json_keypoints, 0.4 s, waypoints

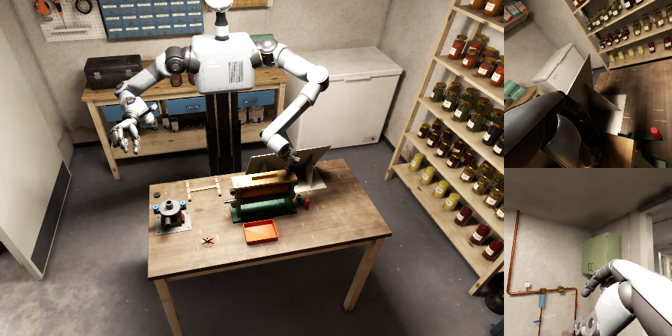R 594 -419 557, 81 14 -57, 52 -63 59, 19, tips 16 22 123, 26 70 125, 6 44 75, -13 40 67. L 476 237 250, 0 0 -100, 72 -69 0, 27, tips 17 -25 123, 25 -69 124, 6 -69 125, -14 -43 56. Base. Camera 1579 -203 1288, -73 17 -66, 22 98 1
{"right": {"points": [496.6, -435.5, 624.8, 584.0, -406.6, 545.5, 604.0, -430.9, 568.3], "thumb": [16.5, 21.9, 123.1], "index": [25.6, 70.5, 125.1], "middle": [5.6, 43.9, 75.0], "ring": [-13.1, 40.3, 66.6]}, "left": {"points": [476.1, 236.9, 370.5, 492.7, 221.1, 250.4, 459.1, 253.3, 250.6], "thumb": [17.3, -25.5, 123.3], "index": [25.5, -68.6, 124.5], "middle": [5.6, -68.5, 125.0], "ring": [-13.5, -42.6, 56.3]}, "base": [0.0, 0.0, 0.000]}

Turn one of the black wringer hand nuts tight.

{"right": {"points": [495.5, -437.7, 624.3, 582.9, -408.6, 545.0, 603.2, -433.2, 568.0], "thumb": [16.6, 22.0, 123.1], "index": [25.8, 70.5, 125.1], "middle": [5.6, 44.2, 74.1], "ring": [-13.3, 40.3, 66.0]}, "left": {"points": [475.7, 233.5, 370.5, 495.0, 215.8, 250.4, 455.0, 250.8, 250.6], "thumb": [17.2, -21.5, 123.4], "index": [25.7, -72.6, 124.8], "middle": [5.6, -72.7, 125.0], "ring": [-13.4, -42.4, 56.4]}, "base": [0.1, 0.0, 0.000]}
